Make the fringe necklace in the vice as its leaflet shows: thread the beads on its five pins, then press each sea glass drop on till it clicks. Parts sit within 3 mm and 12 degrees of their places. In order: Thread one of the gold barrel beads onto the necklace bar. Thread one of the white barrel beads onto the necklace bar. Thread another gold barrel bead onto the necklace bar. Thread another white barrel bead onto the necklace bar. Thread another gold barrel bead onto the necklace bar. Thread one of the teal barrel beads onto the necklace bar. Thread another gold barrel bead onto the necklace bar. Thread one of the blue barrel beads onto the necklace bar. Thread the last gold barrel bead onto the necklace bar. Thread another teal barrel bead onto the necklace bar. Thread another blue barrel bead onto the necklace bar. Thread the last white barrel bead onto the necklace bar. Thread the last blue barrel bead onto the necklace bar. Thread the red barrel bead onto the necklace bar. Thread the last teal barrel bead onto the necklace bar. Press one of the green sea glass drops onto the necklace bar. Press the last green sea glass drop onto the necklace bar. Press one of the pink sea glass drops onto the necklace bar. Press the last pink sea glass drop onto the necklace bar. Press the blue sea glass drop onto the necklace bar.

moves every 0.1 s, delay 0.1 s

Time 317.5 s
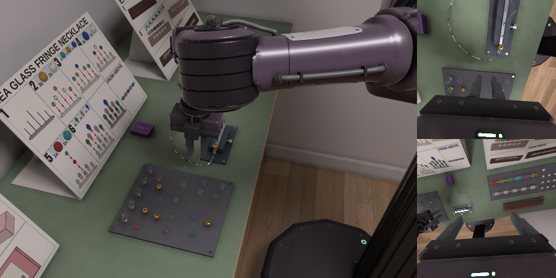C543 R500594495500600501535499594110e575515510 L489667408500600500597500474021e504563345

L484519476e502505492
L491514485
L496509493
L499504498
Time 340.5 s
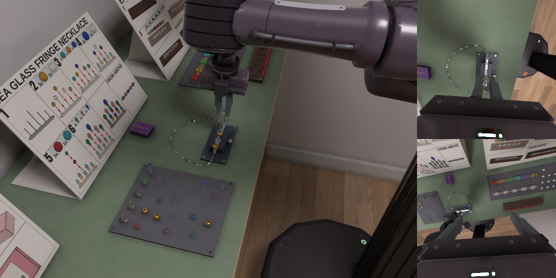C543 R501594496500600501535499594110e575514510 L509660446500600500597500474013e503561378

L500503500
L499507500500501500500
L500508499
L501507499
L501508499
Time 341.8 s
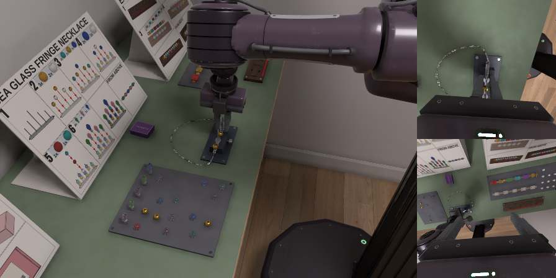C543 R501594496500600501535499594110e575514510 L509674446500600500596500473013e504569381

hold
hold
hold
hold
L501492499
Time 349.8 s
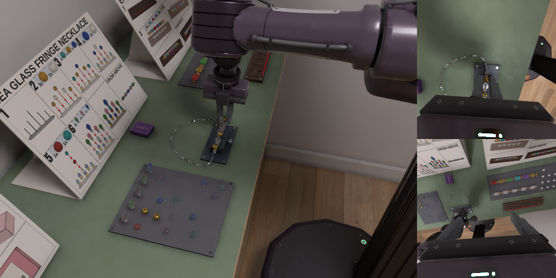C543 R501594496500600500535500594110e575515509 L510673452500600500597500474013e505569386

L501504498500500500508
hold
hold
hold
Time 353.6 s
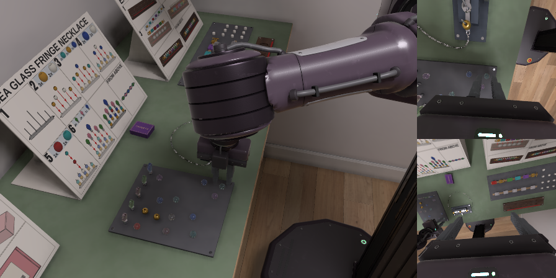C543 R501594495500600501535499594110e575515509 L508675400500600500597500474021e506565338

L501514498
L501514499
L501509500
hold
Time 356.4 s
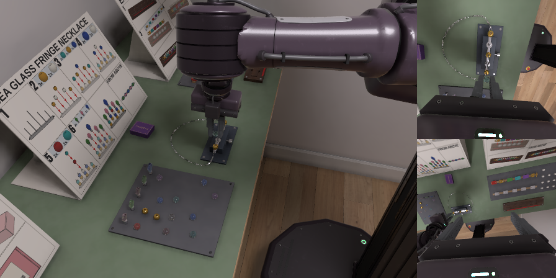C543 R501594496500600501535499594110e575515510 L504663428500600500597500474013e502561362

hold
hold
hold
L501503500
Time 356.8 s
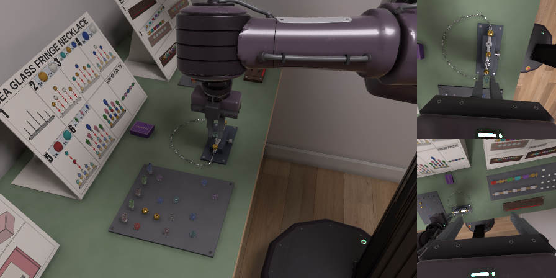C543 R501594496500600501535499594110e575515510 L504663428500600500596500474013e502561361

L501507500
L501507500
L501507500501499500500
L501508500
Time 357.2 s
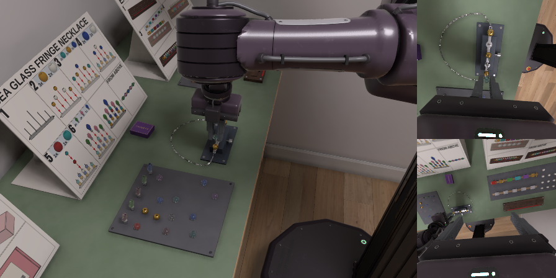C543 R501594496500600501535499594110e575515510 L504667428500600500597500474013e502563362

L501510499
L501510499
L501508500500500500510
L501504499500500500508
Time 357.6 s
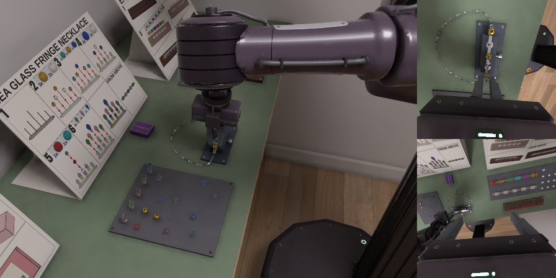C543 R501594496500600501535499594110e575515510 L504671428500600500597500475013e502566363

L501500499
hold
hold
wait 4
L500493499
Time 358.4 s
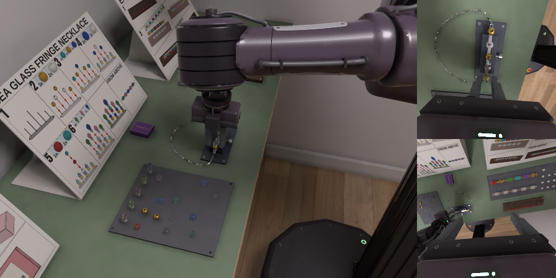C543 R501594496500600501535499594110e575515510 L504671428500600500597500475021e502566363

L498486496
L491480485
L485478474e502483475
L478485465e504486471
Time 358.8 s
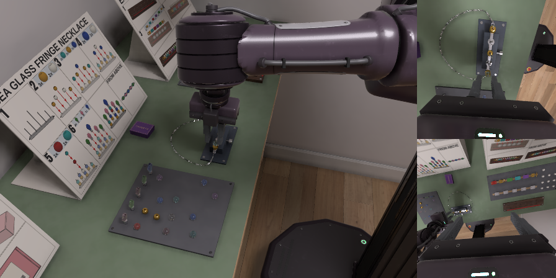C543 R501594496500600500535500594110e575515510 L501665423500600500597500475021e502561355

L474494459e506492467
L473502457
L474506457
L474509458
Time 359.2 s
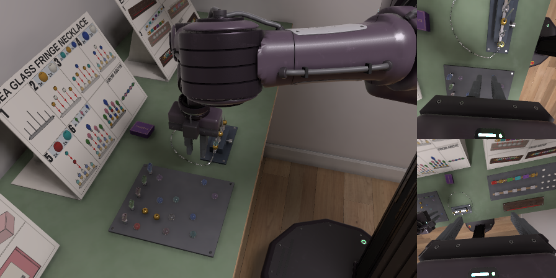C543 R501594495500600501535499594110e575515509 L489663406500600501597500475021e505559340

L474511459
L475513460e506502485
L476515462
L479514468
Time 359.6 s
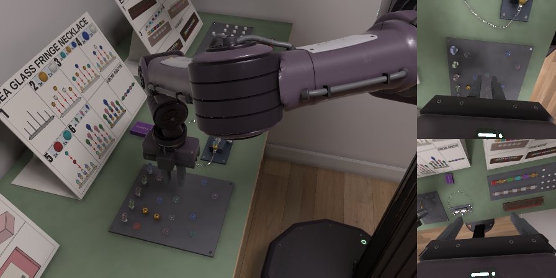C543 R500594495500600501535499594110e575515510 L477669388501600501597500475021e509560331

L484513474
L490509483
L496507491
L499503497
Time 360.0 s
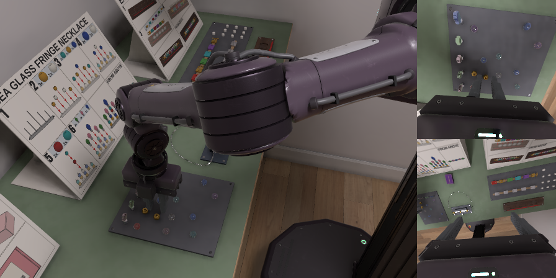C543 R500594495500600501535499594110e575515510 L470674378501600501597500475021e510563329

hold
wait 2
L501499500
L501499501
hold
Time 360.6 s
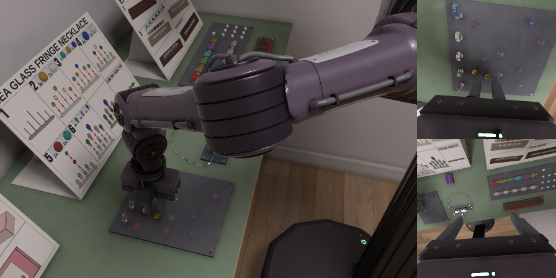C543 R500594495500600501535499594110e575515510 L470675377500600501597500475021e509563330

L502498501
hold
hold
hold
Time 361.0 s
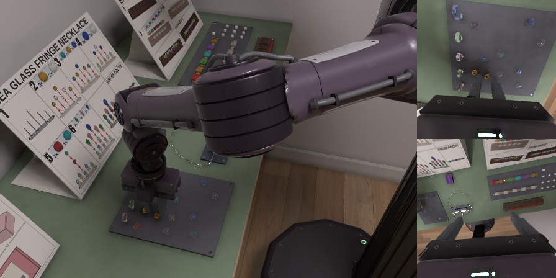C543 R500594495500600501535499594110e575515510 L470675377500600500597500475021e509563329

L501507500499501501500
L501514500
L502513500
L502508500
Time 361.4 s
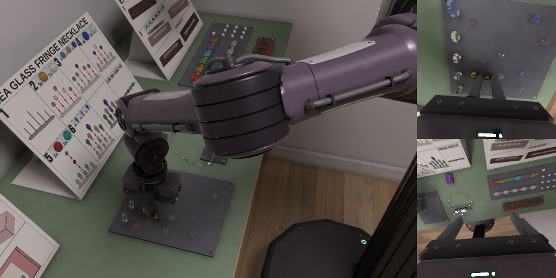C543 R500594495500600501535499594110e575515510 L470679377500600500597500474021e509565331

L501503500
hold
hold
L501499500500500500479
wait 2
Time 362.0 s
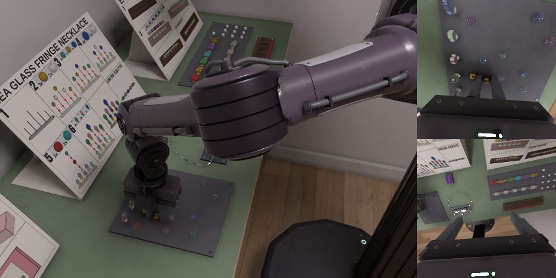C543 R501594495500600501535499594110e575515510 L470680377500600500596500474021e509565331

L502499501
hold
hold
L501498500
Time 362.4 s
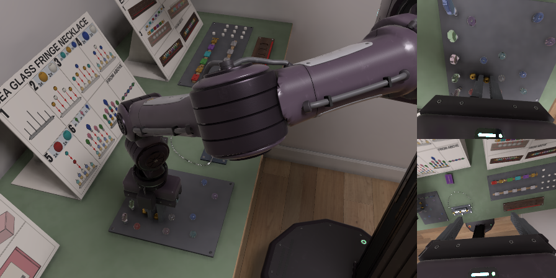C543 R500594495500600501535499594110e575515510 L470680377500600500596500474013e509565331

L503493503
L505486507
L512479518e497489505
L520476530
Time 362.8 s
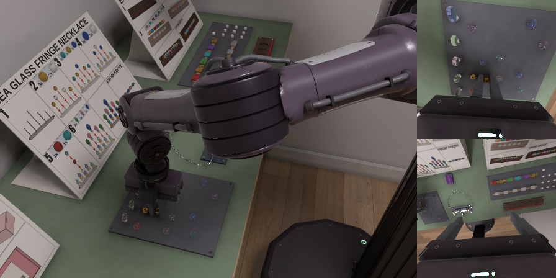C543 R500594495500600501535499594110e575515510 L473675381500600500596500474013e509563331

L525477539
L527480542
L527483543
L527485543e490495529
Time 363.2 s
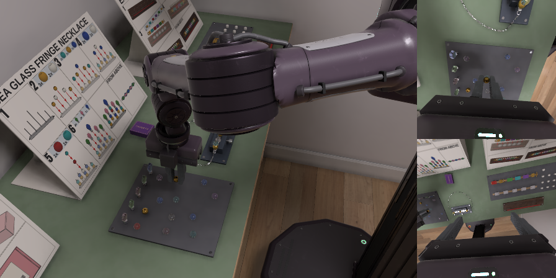C543 R501594495500600501535499594110e575515509 L484666399499600500596500474013e506560338

Re497501498 L528487544e490496533
L529488545e492500537
L528490544e493500536
L527490543
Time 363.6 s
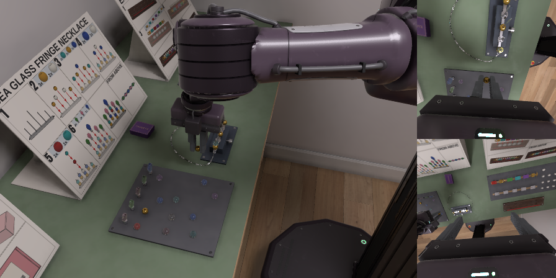C543 R501594496500600501535499594110e575515509 L496661419499600500596500474013e502559353

L525494538
L521497531
L514500521
L508502512
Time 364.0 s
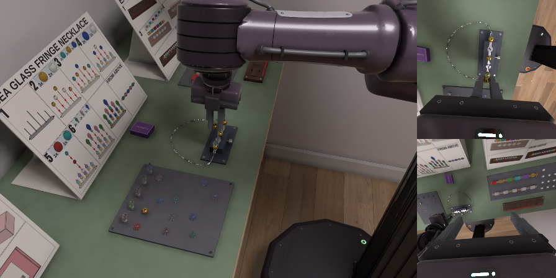C543 R501594496500600500535499594110e575514510 L505660433500600499596500474013e502560366

L504501504
hold
hold
hold
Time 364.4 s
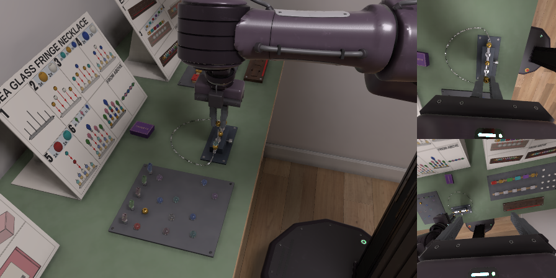C543 R501594495500600501535499594110e575514510 L506660434500600500596500474013e502561367

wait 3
L500500499
hold
hold
L501499499
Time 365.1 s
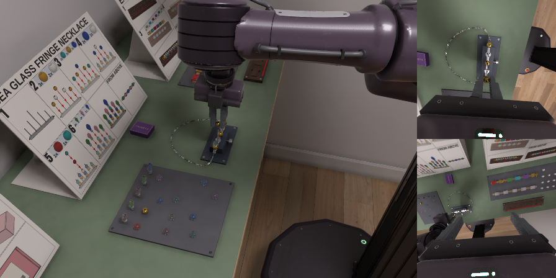C543 R501594496500600501535499594110e575514510 L505660434500600500596500474013e502561367

hold
L501501499
L501505499
L502507499
L501506499
L501507499
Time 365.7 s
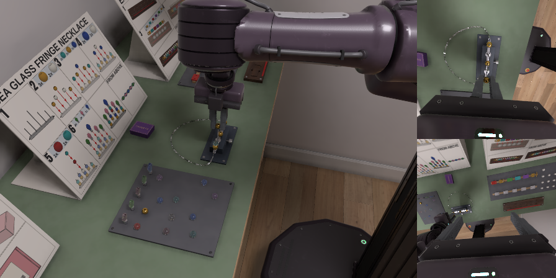C543 R501594496500600501535499594110e575514510 L506663434500600500596500474013e502562367

L501510500
L501512499
L501513499
L501511499
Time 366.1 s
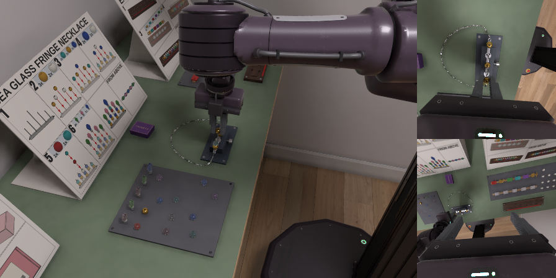C543 R501594496500600501535499594110e575514510 L506667434500600500596500474013e502565368

L501509499e500504504
Re497503497 L501506499500500500510e500501503
L501501499500500500508
hold
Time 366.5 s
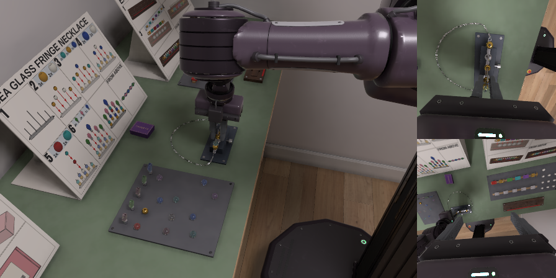C543 R500593496500600501535499594110e575514509 L506671434500600500596500474013e502566369

hold
hold
hold
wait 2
L501493499
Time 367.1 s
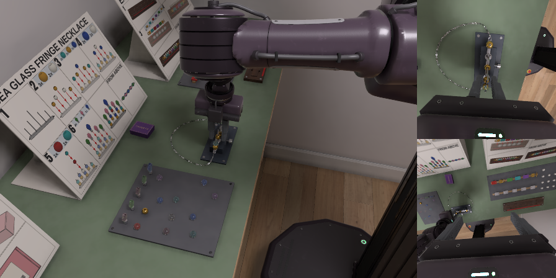C543 R501594496500600501535499594110e575515509 L506671434500600500597500474021e502566369

L500487497
L498483489
L495483479
L492492467
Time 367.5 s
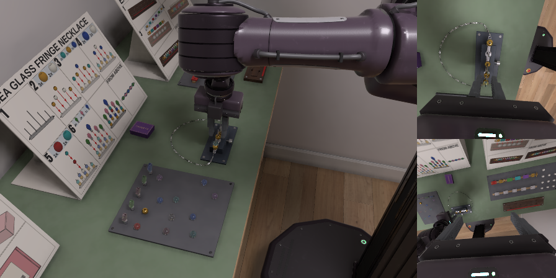C543 R501594496500600500535500594110e575515509 L505666431500600500596500474021e502562363

L489503457e502496462
L489512455e504500463
L490516459e505504468
L492517466e505505476
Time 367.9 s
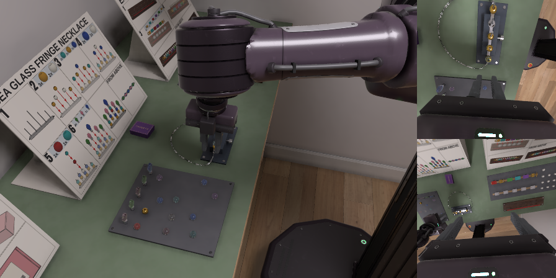C543 R501594495500600501535499594110e575515509 L500668413500600500597500474021e503562347

L494515474500500500500
L497511484
L499508492
L500504497
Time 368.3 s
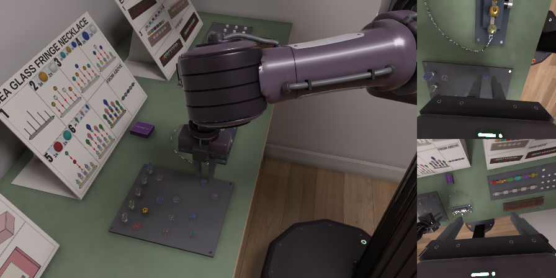C543 R501594495500600501535499594110e575515509 L497674403500600500596500474021e505564341

hold
hold
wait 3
L501498501
hold
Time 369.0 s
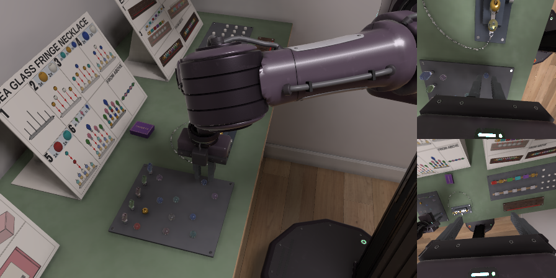C543 R501594495500600501535499594110e575515509 L497675403500600500596500474021e505564341

hold
hold
L501508500
L501515500
L501513500
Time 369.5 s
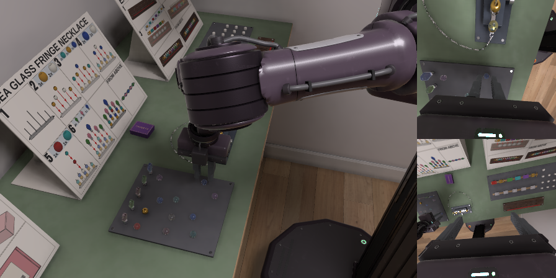C543 R501594495500600501535499594110e575515509 L497677403500600500596500474021e505566342

L501508500
L501504500
hold
hold
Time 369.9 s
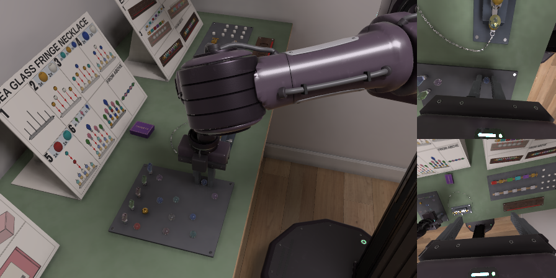C543 R501594495500600501535499594110e575515509 L497680403500600500596500474021e504568343

L501499500500500500479
hold
hold
hold
hold
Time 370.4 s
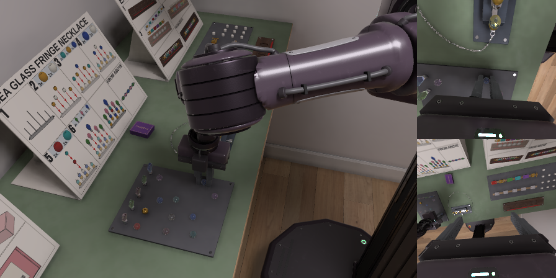C543 R500594495500600501535499594110e575515509 L497680403500600500596500474013e504568343

hold
hold
L503495505
L505490512
L507481523
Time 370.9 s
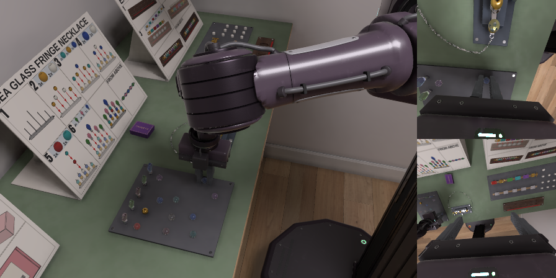C543 R500594495500600501535499594110e575515509 L498678405500600500596500474013e504567344

L509474532
L511470537e494488530
L512469540e495487533
L513469540e497489534
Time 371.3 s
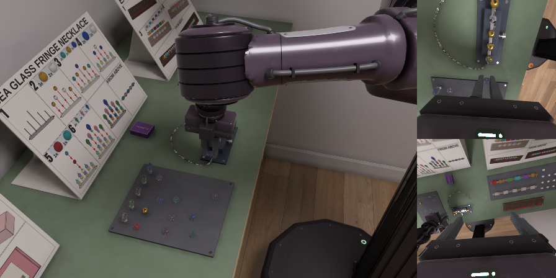C543 R501594495500600501535499594110e575514509 L502666421500600500596500474013e502562356

L512471539e499489535
L510475535
L509481529
L506489520
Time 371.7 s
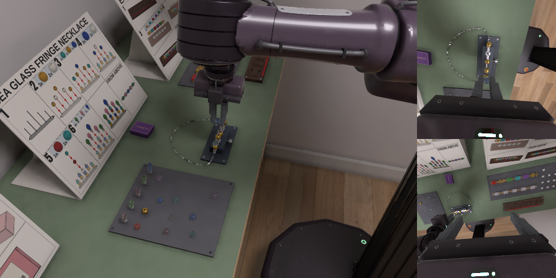C543 R501594496500600501535499594110e575514509 L506655437500600500596500474013e502558369

L504495512e502494515
hold
L501499500
hold
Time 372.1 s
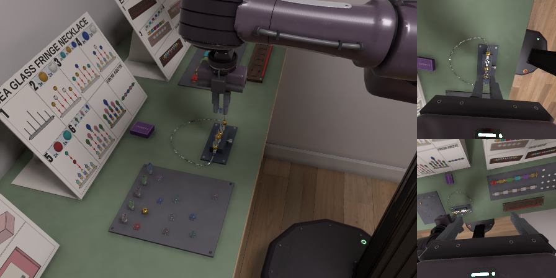C543 R501594496500600501535499594110e575515509 L507654440500600500596500474013e502556372

hold
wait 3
L500500498
hold
hold
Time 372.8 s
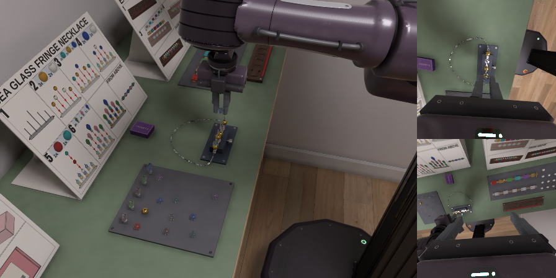C543 R501594496500600501535499594110e575515509 L507654440500600500596500474013e502556372

hold
L502503500
L502506500
L501507500
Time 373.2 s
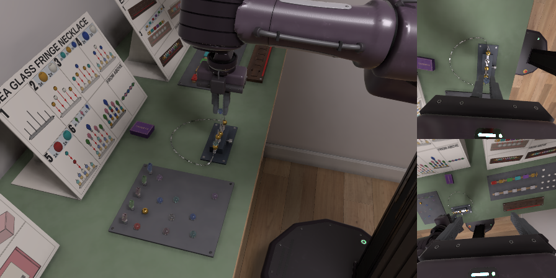C543 R501594496500600501535499594110e575515509 L507655440500600500596500474013e502557373

L501507499
L501509499
L501512499
L501515499
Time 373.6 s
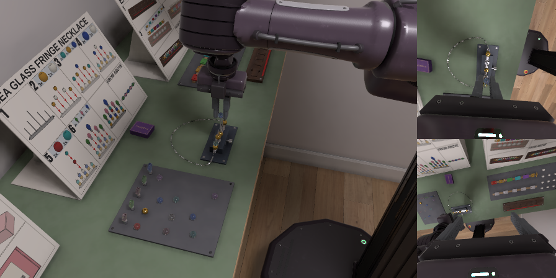C543 R501594496500600501535499594110e575515509 L507659440500600500596500474013e502560374

L501518499
L501519499
L501518499
L501513499
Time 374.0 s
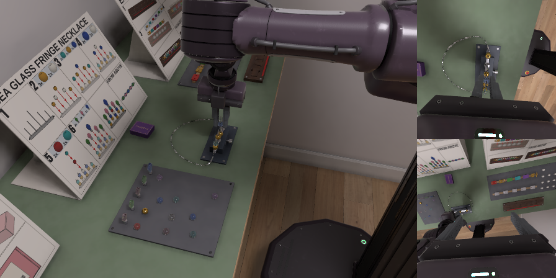C543 R501594496500600501535499594110e575515509 L507668440500600500596500474013e503565375

L501509499501500501510
L501504499500500500508
L501500499500500500500
hold
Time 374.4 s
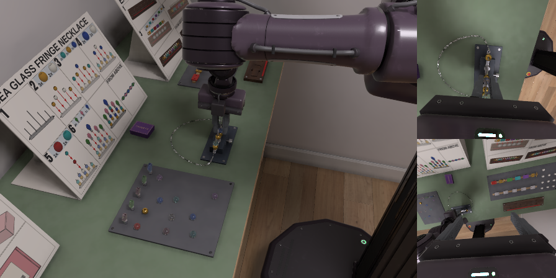C543 R501594496500600501535499594110e575514509 L507671440500600500596500474013e503566375

hold
hold
hold
hold
L501492499500498500500e500494500
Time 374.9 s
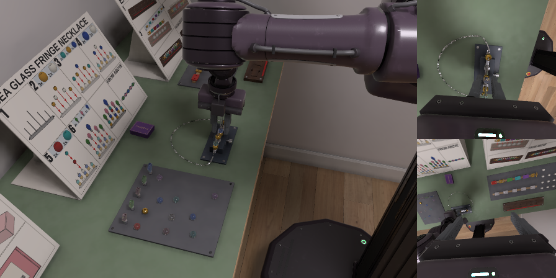C543 R501594496500600501535499594110e575515509 L507671440500600500596500474021e503566375

L501483499500497500500e499489500
L500471499500496500500
L498462496500496500500
L490465485500493500500
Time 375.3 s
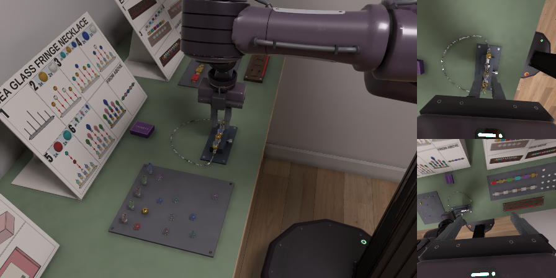C543 R501594496500600500535499594110e575514509 L507662440500600500598500478021e502560372

L481476473500489500500
L474489463500486500500
L471500458500484500500e502498464
L470507457500484500500e503501466
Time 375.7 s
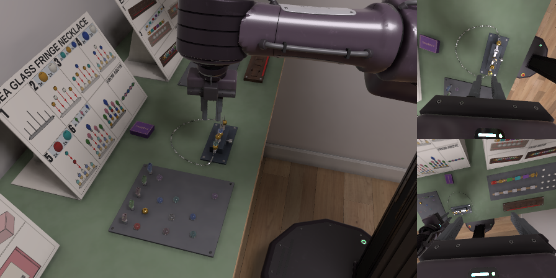C543 R501594496500600500535500594110e575515509 L498653427499600500600501496021e502556357

L470511458500485500500e504505469
L471514459500485500500
L472516459499484500500
L471516460500484500500
